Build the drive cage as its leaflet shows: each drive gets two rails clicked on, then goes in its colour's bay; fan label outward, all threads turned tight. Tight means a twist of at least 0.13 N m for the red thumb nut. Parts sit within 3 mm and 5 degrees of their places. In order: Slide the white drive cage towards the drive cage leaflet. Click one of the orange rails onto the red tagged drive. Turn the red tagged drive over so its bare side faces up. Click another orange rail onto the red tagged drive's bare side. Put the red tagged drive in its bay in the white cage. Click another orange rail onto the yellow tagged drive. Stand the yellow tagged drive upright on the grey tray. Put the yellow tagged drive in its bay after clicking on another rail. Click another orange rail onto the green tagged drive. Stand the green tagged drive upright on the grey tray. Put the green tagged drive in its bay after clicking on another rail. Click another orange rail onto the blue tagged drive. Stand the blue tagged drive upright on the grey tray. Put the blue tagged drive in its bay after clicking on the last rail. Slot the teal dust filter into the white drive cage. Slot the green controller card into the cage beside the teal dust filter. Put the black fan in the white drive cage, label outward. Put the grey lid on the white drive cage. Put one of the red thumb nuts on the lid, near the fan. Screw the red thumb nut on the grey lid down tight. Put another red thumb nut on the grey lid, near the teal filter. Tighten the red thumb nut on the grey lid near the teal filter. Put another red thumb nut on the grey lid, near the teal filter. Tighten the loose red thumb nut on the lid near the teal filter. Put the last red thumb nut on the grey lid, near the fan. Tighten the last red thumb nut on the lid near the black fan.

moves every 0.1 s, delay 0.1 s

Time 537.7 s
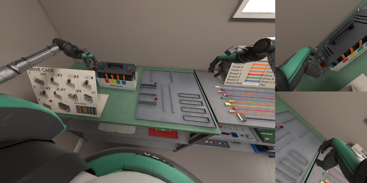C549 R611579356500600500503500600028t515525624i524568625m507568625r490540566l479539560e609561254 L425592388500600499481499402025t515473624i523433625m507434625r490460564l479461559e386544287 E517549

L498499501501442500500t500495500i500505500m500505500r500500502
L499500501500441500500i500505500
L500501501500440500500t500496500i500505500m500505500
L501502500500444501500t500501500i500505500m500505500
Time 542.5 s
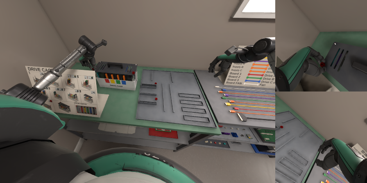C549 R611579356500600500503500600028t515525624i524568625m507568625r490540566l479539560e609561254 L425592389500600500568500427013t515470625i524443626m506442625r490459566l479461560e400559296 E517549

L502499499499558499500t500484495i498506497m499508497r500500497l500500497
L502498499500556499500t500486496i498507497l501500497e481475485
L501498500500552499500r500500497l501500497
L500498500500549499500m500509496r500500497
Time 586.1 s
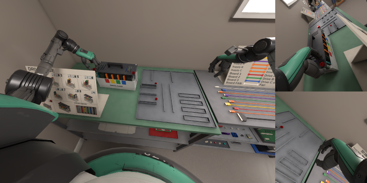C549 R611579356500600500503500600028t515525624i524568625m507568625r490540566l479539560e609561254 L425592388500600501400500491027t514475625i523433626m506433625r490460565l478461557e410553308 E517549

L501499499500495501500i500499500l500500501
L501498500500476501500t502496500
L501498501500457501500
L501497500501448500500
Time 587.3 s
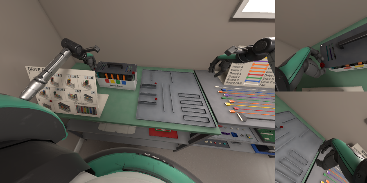C549 R611579356500600500503500600028t515525624i524568625m507568625r490540566l479539560e609561254 L426592388500600500517500402026t515474625i523433626m506433626r490460566l478461559e396564288 E517549

L500500499
hold
hold
hold
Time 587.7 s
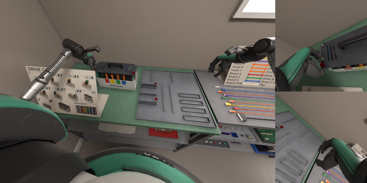C549 R611579356500600500503500600028t515525624i524568625m507568625r490540566l479539560e609561254 L426592388500600500519500402026t515474625i523433626m506433626r490460566l478461559e397564288 E517549

hold
L499500500
L499502500
L499503500
L499504500
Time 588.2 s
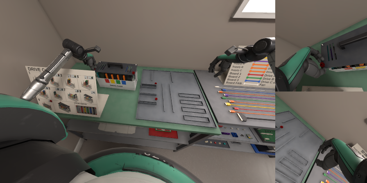C549 R611579356500600500503500600028t515525624i524568625m507568625r490540566l479539560e609561254 L425593389500600500519500402026t515474625i523433626m506433626r490460566l478461559e397564288 E517549

hold
L500499499
Li500499500
L500500500
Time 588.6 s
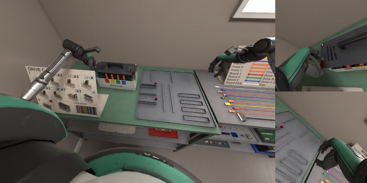C549 R611579356500600500503500600028t515525624i524568625m507568625r490540566l479539560e609561254 L425593388500600500519500402026t515474625i523433626m506433626r490460566l478461559e396565288 E517549

hold
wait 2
L500499500t500494500i500505500m500506500
hold
Lt500494500i500506500m500506500
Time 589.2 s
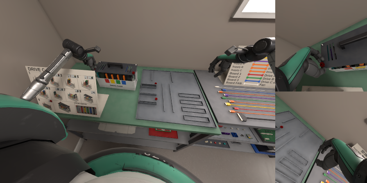C549 R611579356500600500503500600028t515525624i524568625m507568625r490540566l479539560e609561254 L425593388500600500519500402021t515471625i524435626m506436626r490460566l478461559e397564288 E517549

Lt500495500i500506500m500506500
Lt500499500i500506500m500506500
Li500506499m500501499
Lt500500499i500506499
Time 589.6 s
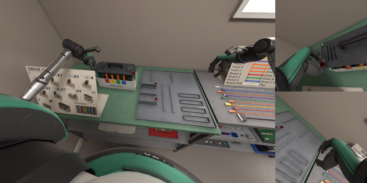C549 R611579356500600500503500600028t515525624i524568625m507568625r490540566l479539560e609561254 L425593389500600500519500402013t515468625i524442626m507440627r490460566l478461559e397564288 E517549

Lt501492498i500503499m500506498
L500499499t502481494i498506497m499511496r500500497l501500498
Lt503475491i498509496m499514494
Lr500500497l501499497
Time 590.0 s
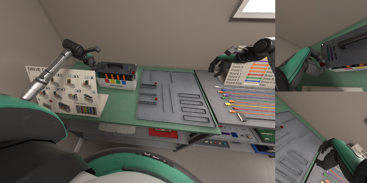C549 R611579356500600500503500600028t515525624i524568625m507568625r490540566l479539560e609561254 L425593388500600500519500402009t515467624i524445625m506441626r490460565l479461558e396564288 E517549

Lt501478492i498509497r500500497
Lm499514493r500500497l500500498
L499499500499501500500r500500497l500500498
L499499500499509500500
L500499500500518500500t500477491m499515493r500500497l500499498
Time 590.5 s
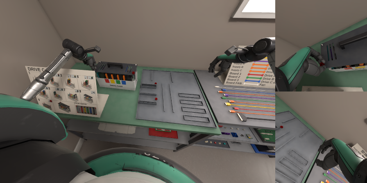C549 R611579356500600500503500600028t515525624i524568625m507568626r490540566l479539560e609561254 L425593388500600500518500402008t516466624i524446625m506441626r490460561l479460555e396564288 E517549

L499499499500523500500t500474489i498510496m499516493l500499498
L499499500500524500500t499476490i498509496m500514493r500499497l500499498
L499499500500523500500t498475490i498510496m501515493l500499498
L500499500500521500500t497472487i497512494m501515492
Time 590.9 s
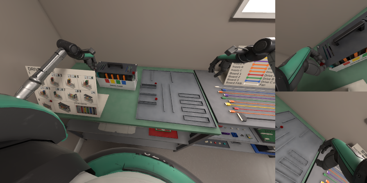C549 R611579356500600500503500600028t515525624i524568625m507568625r490540566l479539560e609561254 L425593388500600499492499400006t518465624i524446625m504442626r490460558l478459553e394562287 E517549

L501499500500514500500t496473489i497512495m500514493r499499499
L500499500t496471487i497512495m498515492l500500499
Lt495473488i498510496m498514493r500499499
Lt495471487m499515492r500498499
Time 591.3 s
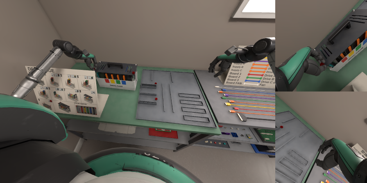C549 R611579356500600500503500600028t515525624i524568625m507568625r490540566l479539560e609561254 L425593388499600499467499406006t519465624i523446625m507442626r490459557l478458551e393561287 E517549

Lt495471486m500517491
hold
hold
hold
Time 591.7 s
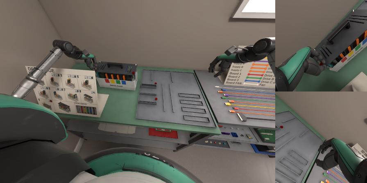C549 R611579356500600500503500600028t515525624i524568625m507568625r490540566l479539560e609561254 L426593388499600499467499406003t518464624i524449624m502443625r490457556l478458551e393561287 E517549

L498499502500507500500t495473487m505517490
L498499502500515500500
L498498503500518500500t493473487
L499499503500517500500t501472487i497510495m504514492
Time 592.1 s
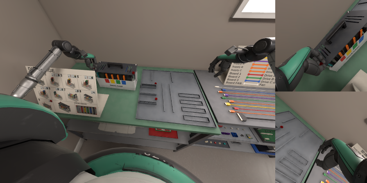C549 R611579356500600500503500600028t515525624i524568625m507568626r490540566l479539560e609561254 L425593388499600499457499410002t518463623i524448624m501444625r490457556l478458551e394561288 E517549

L499499502500511500500
hold
L499498502t496474488
hold
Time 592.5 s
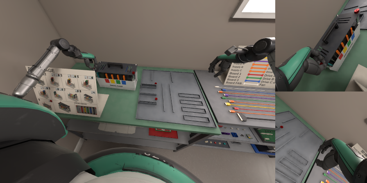C549 R611579356500600500503500600028t515525624i524568625m507568625r490540566l479539560e609561254 L426593388499600499442499418001t522462623i524449624m503443625r490457556l478458551e395560290 E517549

hold
L499499502501507500500
L499499502500515500500
L499499502500518500500
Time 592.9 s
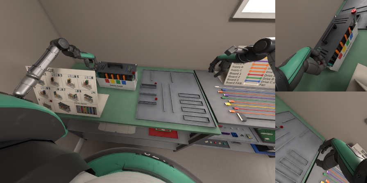C549 R611579356500600500503500600028t515525624i524568625m507568625r490540566l479539560e609561254 L425593388499600500436499423000t523461623i524448624m503444625r490457556l478458551e395560290 E517549

L500499502500517500500t493475488
L500498501500511500500
hold
Lt490477489m502513494
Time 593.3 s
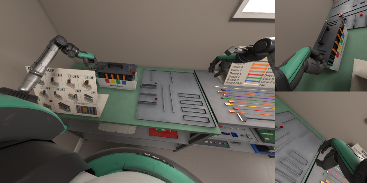C549 R611579356500600500503500600028t515525624i524568625m507568625r490540566l479539560e609561254 L425593388499600500422499437000t525460623i524447624m503445624r490457556l478458551e398560294 E517549

hold
L500499501
Lt489477488i497509496m499516491
Lt495475488i497510496m498515492
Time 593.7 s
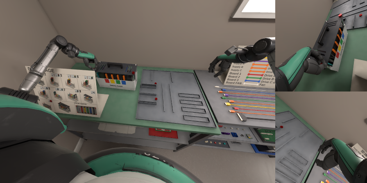C549 R611579356500600500503500600028t515525624i524568625m507568625r490540566l479539560e609561254 L426593388500600500422500437000t525460623i524449624m507443626r490457556l478458551e398560294 E517549

Li497512495m496515492
L498500500500500500500t494483492
L499500499
Lm504510494
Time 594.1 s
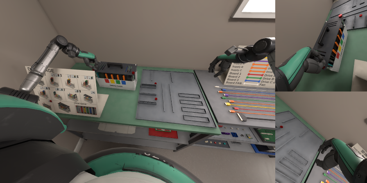C549 R611579356500600500503500600028t515525624i524568625m507568625r490540566l479539560e609561254 L426593388500600500422500438000t526451619i523445625m501449623r490457556l478458551e398560294 E517549

Li497516493
L500500500500500500500m502511494
Lt493483491i496517493m498513493
hold
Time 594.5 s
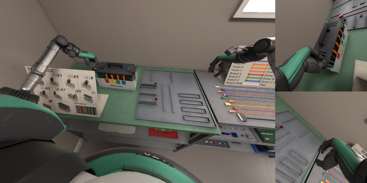C549 R611579356500600500503500600028t515525624i524568625m507568625r490540566l479539560e609561254 L427593389500600501422501438000t525450620i525444626m505450623r490457556l478458551e398560294 E517549

Lt494485491i496517493
Li497517493
Lt494486491
L497499496t496489492i497514494m497509495r500500501l500500501
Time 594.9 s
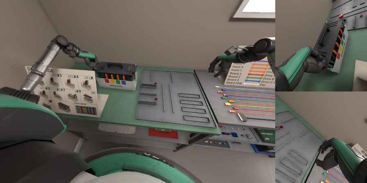C549 R611579356500600500503500600028t515525624i524568625m507568625r490540566l479539560e609561254 L427593389500600501422501438000t525450619i523443626m508450623r490457556l478458551e399560294 E517549

L494499496499500501500t494503498i500504498m499501498r500502503l501502502
L493500496t492521503i502489501m500487501r500501505l500501504
L494499497499499501500t492529505i502484502m501482502r500502505l501502505
Lt492530506i501487501m500483502r500501504
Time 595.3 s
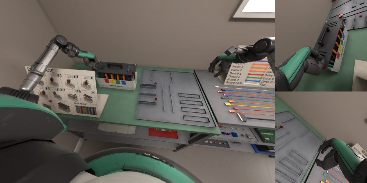C549 R611579356500600500503500600028t515525624i524568625m507568625r490540566l479539560e608561254 L426592389500600500421500438000t522450616i522441626m506447623r490459558l478460553e398560294 E517549

Lt493528506i501495500m500491501r500500502l500500502
Lt496518504m500498500r500500502l500500502
Lt499502502i500501499r500500502
Lt501495501i500502499m500501500r500500502
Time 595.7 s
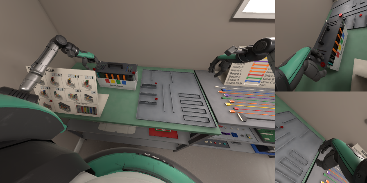C549 R611579356500600500503500600028t515525624i524568625m507568625r490540566l479539560e609561254 L426593388500600500422500438038t513483623i524430627m506431625r490459563l478460557e399560294 E517549

L500500499t502493500r500500502l500500502
Lt501495500r500500502
Ll501500501
hold
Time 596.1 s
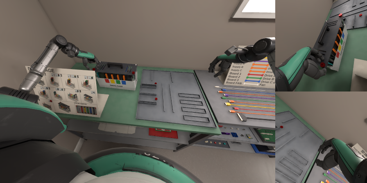C549 R611579356500600500503500600028t515525624i524568625m507568625r490540566l479539560e609561254 L425593388499600500422499438030t515476624i524431626m506432625r490459565l478461559e398560294 E517549

L500500500500489500500t500498500i500502499m500501500
L500500499501468500500t500498500i499504499m500502500
L500499499501462500500i500502499m500501500
L501499499501477499500t501496499i499503499m500502499
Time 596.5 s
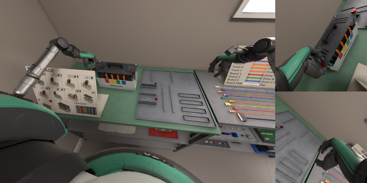C549 R611579356500600500503500600028t515525624i524568625m507568625r490540566l479539560e609561254 L425593388499600500444499417026t515474624i524434625m506433625r490459566l479461559e395560290 E517549

L500499500t501489498i499506499m500505498r500500497l500500498
Lt501486497i499507499m500507498
Lt500504501i501497501m500498501r500501501l500500501
Li501494501r500500502
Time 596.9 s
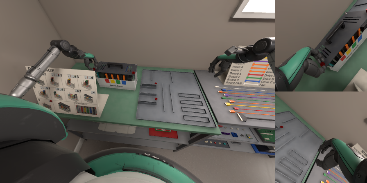C549 R611579356500600500503500600028t515525624i524568625m507568625r490540566l479539560e609561254 L425593388500600500455500411013t516467623i523440624m506439623r490459563l479460557e393560287 E517549

Lt499508502
Lt499503501r500500501
Lt500499500i500501500m500501500
Lt500493500i500504500m500505500
L500500499
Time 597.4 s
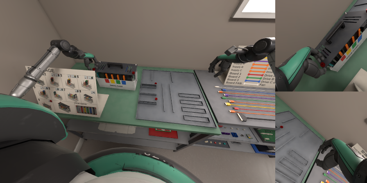C549 R611579356500600500503500600028t515525624i524568625m507568626r490540566l479539560e609561254 L425593388500600500455500411026t515474625i524433625m506433625r490460566l479461560e393560287 E517549

Lt500495500i500504500m500505500
Lt500495500i500504500m500505500
Lt500498500i500504500m500505500
Lt500501500i500505500m500502500
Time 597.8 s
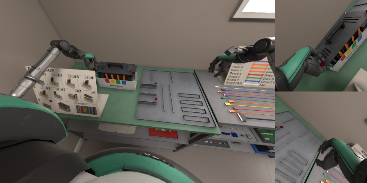C549 R611579356500600500503500600028t515525624i524568625m507568625r490540566l479539560e609561254 L425593388500600500455500411016t515469625i524438625m506439625r490460566l479461560e393560287 E517549

L500500500t500501499i500505500m500500499
Li500505500
Lt500494499i499501500m500503499
Lt501483495i498506497m499508497r500500497l500500498
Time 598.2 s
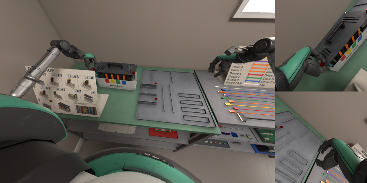C549 R611579356500600500503500600028t515525624i524568625m507568625r490540566l479539560e609561254 L425593388500600500455500411013t515469624i524443626m506440625r490460566l479461560e393560287 E517549

Lt502476492i498509495m499512495
Li498510495r500500497l501500497
Lr500500497
L500499500500501500500i498509497r500500497l501499498
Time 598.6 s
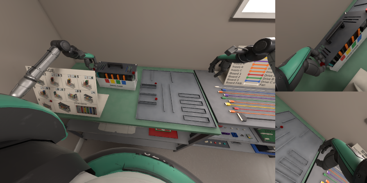C549 R611579356500600500503500600028t515525624i524568625m507568626r490540566l479539560e609561254 L425593388500600500455500411009t515466624i524444624m506441625r490460563l479461558e393560287 E517549

L500499500500507500500r500500497l500500498
L499499501500515500500
L499500501500520500500r500500497l500500498
L500500500500520500500t501476491i497511496m500512495l500499498
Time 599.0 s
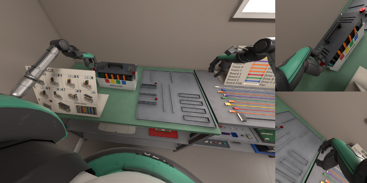C549 R611579356500600500503500600028t515525624i524568625m507568625r490540566l479539560e609561254 L425593388500600500445500417009t516466624i524443625m506442625r490460560l479460555e394560289 E517549

L500500500500514500500t500474489i497513495m500513494r500499497l500499498
Lt498480492i498510496m500510496l500499498
Lt496478491i498511495m499510495l500499498
Lt496475490i498513495m499511495r499499499
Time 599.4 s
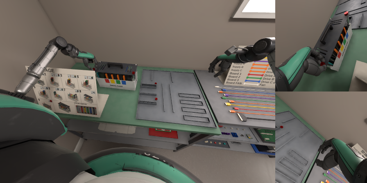C549 R611579356500600500503500600028t515525624i524568625m507568625r490540566l479539560e609561254 L425593388500600500429500430008t519466624i524443625m506443625r491459557l479459553e396560292 E517549

Lt496473488i497514494m499512493
Lt497472487m500513493r499498499
hold
Lt496472487
hold
L501499500500506500500
L501499500500512500500
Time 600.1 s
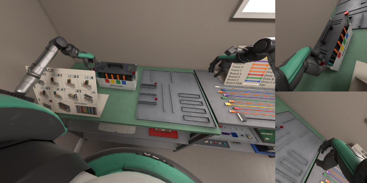C549 R611579356500600500503500600028t515525624i524568625m507568625r490540566l479539560e609561254 L425593388500600500429500429008t518465624i524443625m506443625r490457556l478458551e396560292 E517549

L501500500500515500500
L501500500500516500500t494472487
L500500500500511500500
L500500500
